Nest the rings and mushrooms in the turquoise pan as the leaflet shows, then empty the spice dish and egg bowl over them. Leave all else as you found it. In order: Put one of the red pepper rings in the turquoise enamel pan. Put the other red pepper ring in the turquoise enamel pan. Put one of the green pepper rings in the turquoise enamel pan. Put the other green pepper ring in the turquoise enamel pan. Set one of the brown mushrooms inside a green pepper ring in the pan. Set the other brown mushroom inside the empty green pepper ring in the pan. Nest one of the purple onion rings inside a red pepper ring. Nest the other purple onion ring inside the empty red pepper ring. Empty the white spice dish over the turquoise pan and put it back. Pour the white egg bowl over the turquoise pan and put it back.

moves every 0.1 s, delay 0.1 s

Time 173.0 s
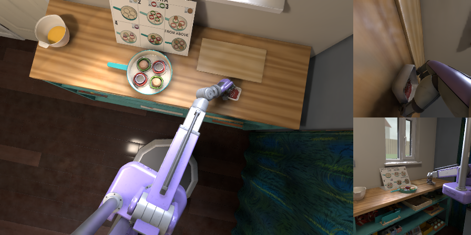C585 R569772312564572474538500592044t515502622i516590622m506533580r491530573l483531563e519726276

Rm500499496r500499496l501500496
R500498499t502516499i500488501m500499496r500499496
R499489500t503524498i501480501m500499496r500499496
R495478500t502526498i501479501m500500496r500500496l500500499
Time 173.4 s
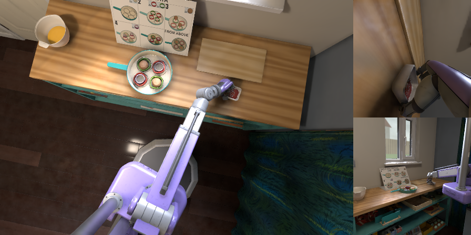C585 R569771312564572474538500592043t515503622i515590622m507532575r492529569l484531559e518726276

R486469502500501501500t501532495i501474500r500500496
R475466504500501502500t501531496m500500497r500500496l500500499
R462469507500501503500
R452476509499500504500
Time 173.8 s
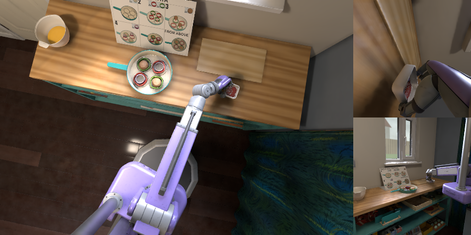C585 R561759313563573473539501592043t515502622i514588622m507532571r492529566l483531557e514717277

R446483511499501505500
R444489511499501505500
R443494511499501505500
R443496511499501505500
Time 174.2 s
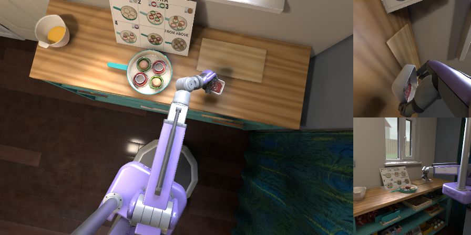C585 R535753318557577471540505592043t515502622i514588622m507532570r492529565l483531556e494708281

R444498511499501505500
R444498511499501505500
R444498511499501505500
R443498511499501505500
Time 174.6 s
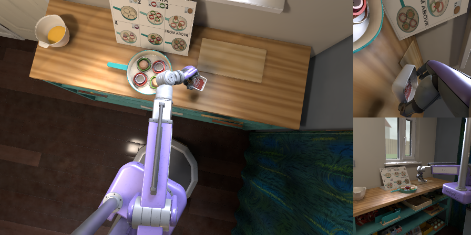C585 R515753322553579470540508591043t515502622i514588622m507532570r492529565l483531556e481706285

R443498511499501505500
R444498511499501505500t500531496i503476500m500501499r500500498
R443498511499501506500
R443498511499501506500
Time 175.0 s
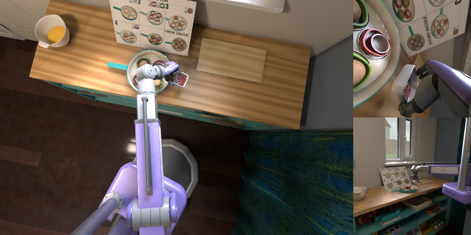C585 R488752327546583468541512591043t514502622i516588622m507532570r492529565l483531556e459703292

R443498512499501505500
R444499512499501505500
R444499511500501505500
R444498511500501506500
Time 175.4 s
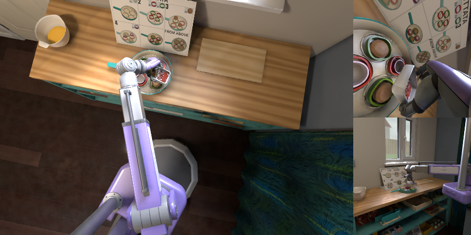C585 R467752332541585466541516590043t514502622i516588622m507533570r492529565l483531556e446702297

R448497510499501507500t503531496
R454495510498501509500
R469492507498502513500
R485490505498503518500
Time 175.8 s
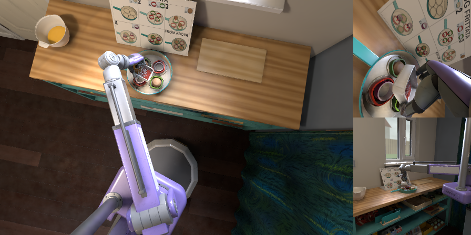C585 R446751336532588464540521589043t514502622i516588622m507533570r492529565l483531556e431699303

R497489502498503521500
R502489501498502521500
R503491501498502521500
R503492501498503520500
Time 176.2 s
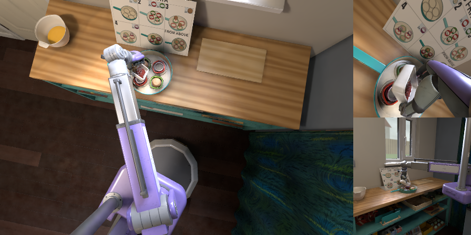C585 R442747337506592461535535587043t514502622i516588622m507533570r492529565l483531556e438692306

R504494501498503521500t504532496
R504495501499503520500
R503496501499503518500
R502496500499502514500
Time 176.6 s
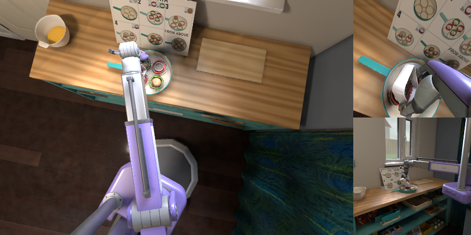C585 R442745337478588459527546584043t515502622i516588622m507533570r492529565l483531556e452689308

R502497499499501508500
hold
R501499499500500501500
hold
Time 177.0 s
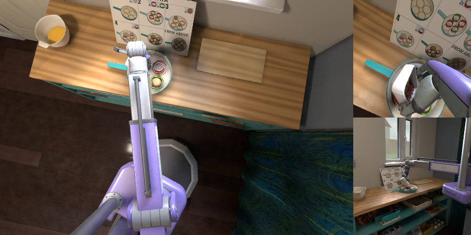C585 R442745337469585458524550584043t515502622i516588622m507533570r492529565l483531556e458689309

hold
hold
hold
hold
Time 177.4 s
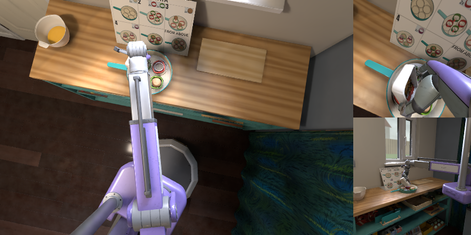C585 R442745337469585458523550584043t515502622i516588622m507533570r492529565l483531556e458690309

hold
hold
hold
hold
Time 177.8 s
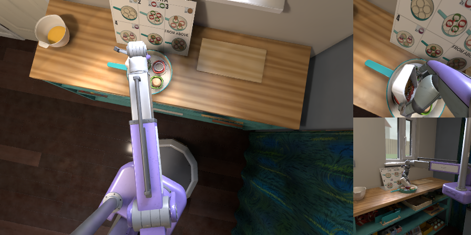C585 R442745337469585458523550584043t515502622i516588622m507533570r492529565l483531556e458690309

R501499499500501506500
R503500500500501512500
R505500500500502516500
R505500500499502518500
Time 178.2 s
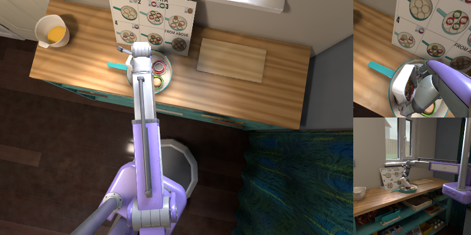C585 R442745338459581458519552583043t515502622i516588622m507533570r492529565l483531556e462691309

R505500500499502518500
R506500500500503519500i500477500
R508500500500503519500
R510499500500503519500
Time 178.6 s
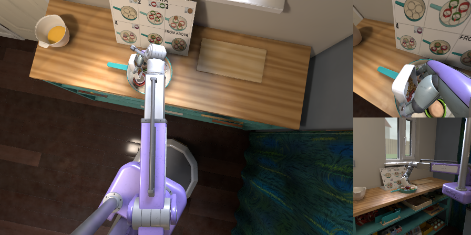C585 R444745338436565459506557582043t515502622i514588622m507533570r492529565l483531556e477698309

R513499500500502519500
R516500499500502519500
R521500499500502519500
R524501498500503519500
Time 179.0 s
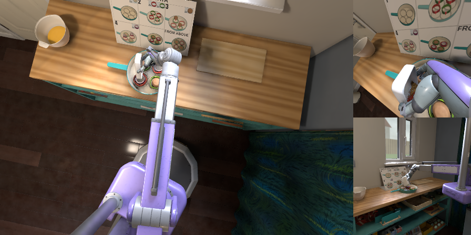C585 R448745338421548461494557582043t515502622i514589622m507533570r492529565l483531556e487704308

R526502498501503519500
R528503498501502519500
R529504497501502518500
R528504497501502518500
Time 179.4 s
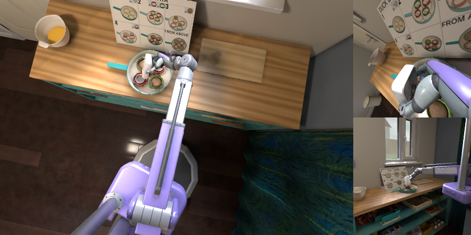C585 R459745338410525464482553583043t515502622i514589622m507533570r492529565l483531556e503715307

R525503496501502518500
R522502496501502519500
R518499496501503519500t502532496
R515497497502503518500
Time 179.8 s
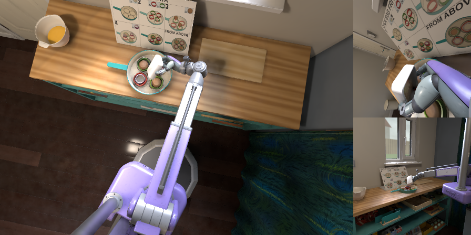C585 R468746337405501468472545585043t515502622i514589622m507533570r492529565l483531556e515728305

R510496496502502516500
R507496497501501513500
R504497498
R502498499500500502500
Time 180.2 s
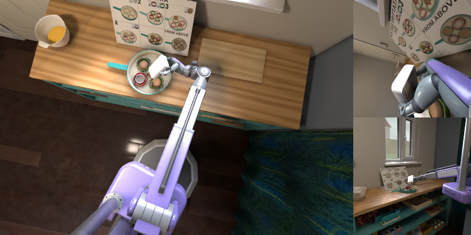C585 R472744337406482470465537586043t515502622i514589622m507533570r492529565l483531556e520738303

Rt501532496
hold
hold
hold
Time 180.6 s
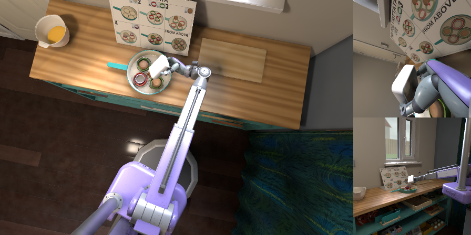C585 R472744337406482470465537586043t513503622i514589622m507533570r492529565l483531556e521738304

hold
R500498498
hold
hold
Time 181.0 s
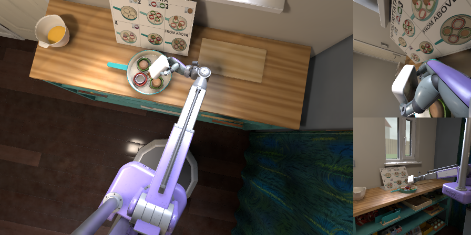C585 R472744337406482470465537586043t513503622i514589622m507533570r492529565l483531556e521738304

hold
R496500499500499494500
R491502501499498486500
R483501502498497477500
R474498503498497471500
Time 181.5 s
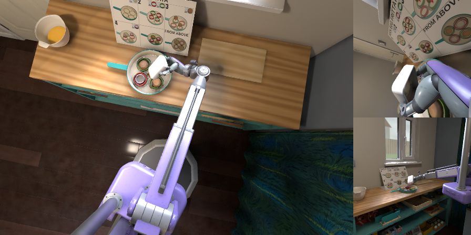C585 R471745337406490469468541585043t513503622i514589622m507533570r492529565l483531556e519735304

R463494502498497468500
R457491502499496468500t504532496i503476500
R456491501499496468500
R459493500500496468500
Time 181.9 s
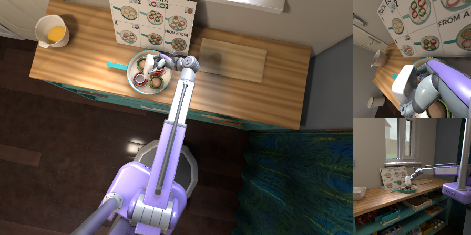C585 R457745338411529464484554583043t513503622i514589622m507533570r492529565l483531556e502715307

R468495498500496468500
R478496498500496468500
R486497497501496468500
R490498497502496467500
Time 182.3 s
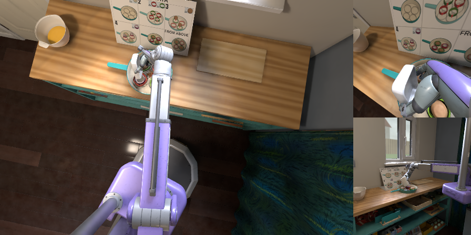C585 R444745338436565459505557582043t514502622i515588622m507533570r492529565l483531556e477697309

R493498497502496467500
R496500497502496468500
R497503497502496468500
R498506496503496468500
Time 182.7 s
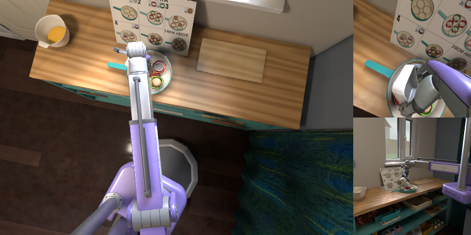C585 R442745337474587459525547584043t514502622i515588622m507533570r492529565l483531556e455689308

R499510496503496467500
R503513495503496468500
R520513492503497473500
R540511489503497479500
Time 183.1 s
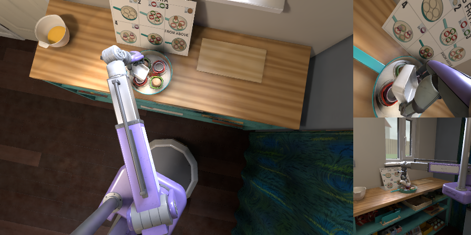C585 R443749337518591463538528588043t514502622i515588622m507533570r492529565l483531556e435694305

R553507487502498486500
R557505486501499490500t504532496i501478500
R558503487500499493500
R558503487500499495500
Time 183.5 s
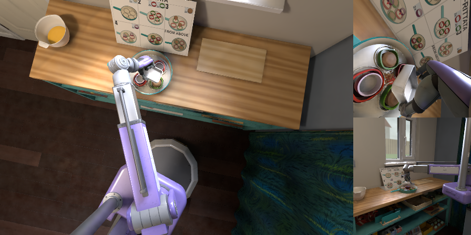C585 R463752332539586467541516590043t515502622i515588622m507533570r492529565l483531556e441701298

R558502487500499495500
R558502487501499495500
R558502487501499495500
R557502487501499496500t501533496
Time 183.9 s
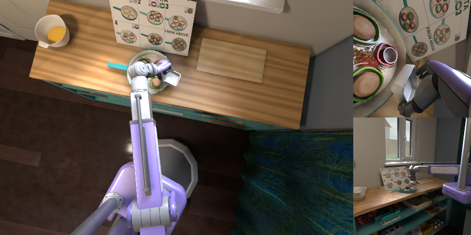C585 R487753328546583468541512591043t516502622i515588622m507533570r492529565l483531556e459704292

R557502487501499495500
R558502487501499495500
R558502487501499495500
R557501488501500495500
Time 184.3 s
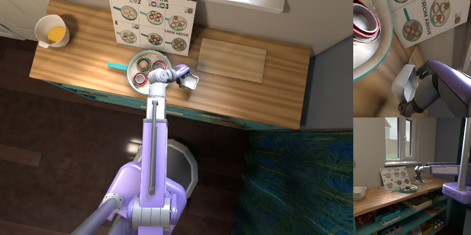C585 R514754322552580470540508591043t516502622i515588622m507533570r492529565l483531556e481707285

R557501488501500495500
R557502487501499495500
R557503486501499495500
R558504487501499495500
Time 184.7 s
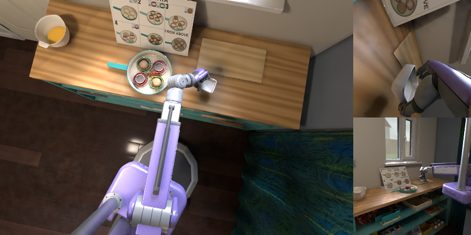C585 R534755319557577471540505592043t516502622i515588622m507533570r492529565l483531556e493709282

R557505488501499496500
R556508488501499496500
R549516489501499496500
R539524491501500496500
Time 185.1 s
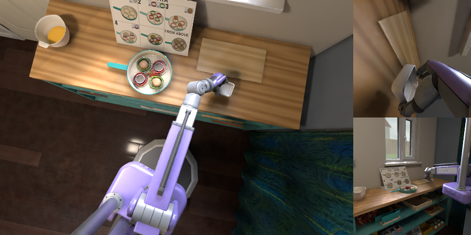C585 R558757314561574473538502592043t516502622i515588622m507533570r492529565l483531556e510713277

R523528494
R508527497t500533496
R501522498
R500516499
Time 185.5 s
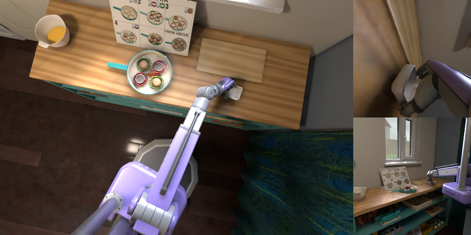C585 R569768312564572474539500592043t516502622i515588622m507533570r492529565l483531556e518723276

R500509499
hold
Rt505533496
hold
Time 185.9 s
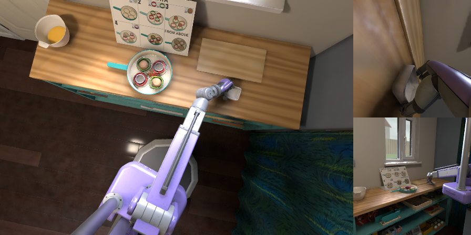C585 R568772312564572474539500592043t513503622i515588622m507533570r492529565l483531556e518726276

hold
R500500499t503517500i501489501r500500499
Rt499500500i499500500r500501500l499500500
R500499499t500499500i500501500r499500500l500500499
R501498499r500500499l501500500
R501497499t501500500i501499500r500499500l501500500
R500495499
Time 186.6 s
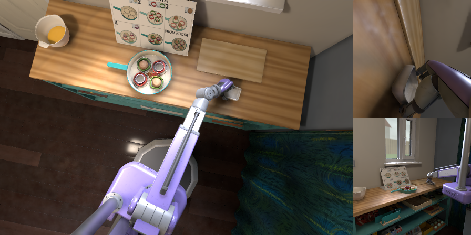C585 R569772312564572474538500592047t513500622i515591622m507533570r492529565l483531556e518726276

R499488499t499496500i500503499m500500501r500500501l500500501
R498479500t500492500i500508498m500501508r500501505l500499505
R495469501t501490500i500510498m500502509r500501506l499500508
R488463501t502494500i500508498m500502509l500500508
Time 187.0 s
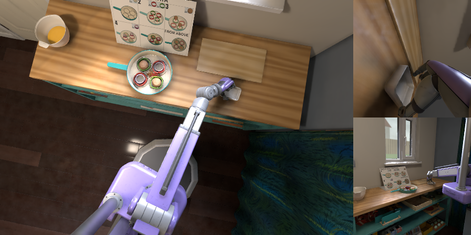C585 R568766312564572474538499592055t513494622i515596620m507533574r492529568l483530558e518722276

R475469504m499503508r500501503l499502508
R463480506i500501500m499502507r499501503
R461498507t501501500m500501506r499501503l500501505
R467511506t501502500r499501503
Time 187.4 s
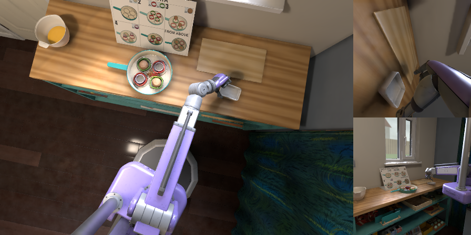C585 R556755314564572474538499592064t514490622i515602619m506536584r492530574l482531567e510713277

R480518504t500503500r500501503l500501502
R491517501t500502500l500501502
R498510499
hold
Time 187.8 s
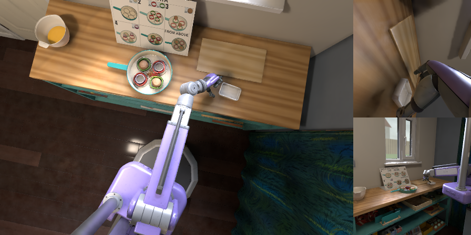C585 R549762316564572474539499592061t515493622i515601619m507536587r491531577l481532570e502717278

hold
hold
R501500499 B498502500
B492509500
B484518500
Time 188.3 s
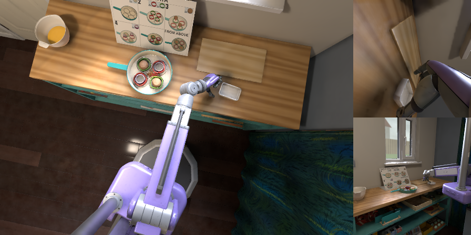C585 R549762316564572474539500592061t515493622i515601619m507536587r491531578l481532570e502718278

B477526500
R498498499 B471534500
B467539500
B464542500
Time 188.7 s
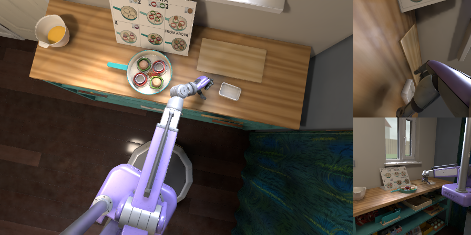C585 R535762312564572474538500592061t515493622i515601619m507536587r491531578l481532570e488718275

B463542500
B465539500
B469536500
B474530500
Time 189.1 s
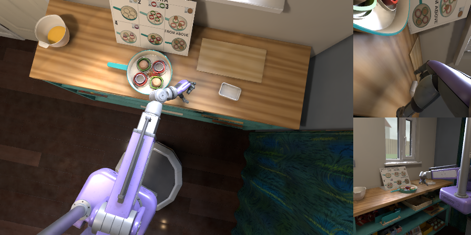C585 R511762307564572474539499592061t515493622i515601619m507536587r491531578l481532570e464718269

B481523500
B489513500
hold
hold
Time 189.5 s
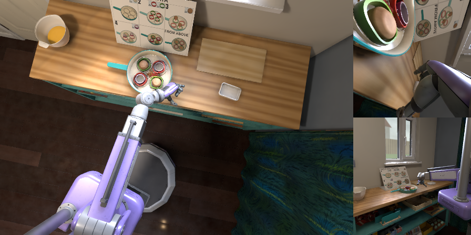C585 R498762304564572474538499592061t515493622i515601619m507536587r491531578l481532570e451718266

hold
hold
hold
hold
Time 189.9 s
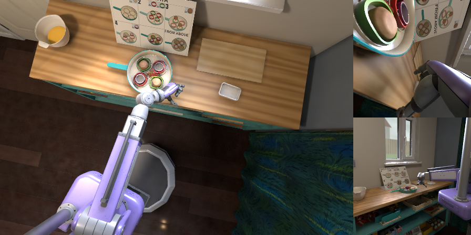C585 R498762304564572474539500592061t515493622i515601619m507536587r491531578l481532570e451718266

R496491501500498500500t500499500
R488483505500496500500
R474479512501492500500
R462481518501488501500
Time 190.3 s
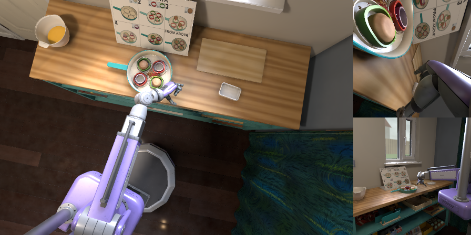C585 R496759305565572475536500593062t515492622i515601619m507536587r491531578l481532570e449716266

R453485521500486501500
R450489523500485501500
R449492524501484501500
R449494524501483501500
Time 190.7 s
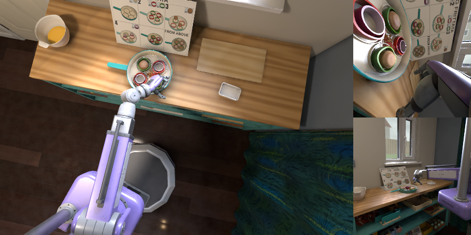C585 R477753314568573488518500598062t515492622i515601619m507536587r491531578l481532570e438710267

R448495524501483501500
R449496524501484501500
R449496525501484502500
R448496525501483502500
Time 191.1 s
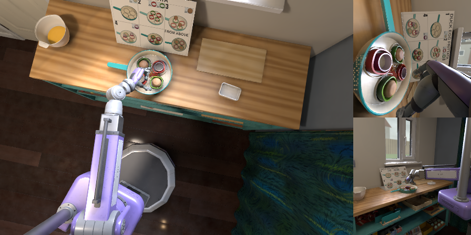C585 R456751325568573504495499600062t515492622i515601619m507536587r491531578l481532570e425709270

R449496524501483501500
R449496524501483501500
R449496525501483502500
R449496525501483502500
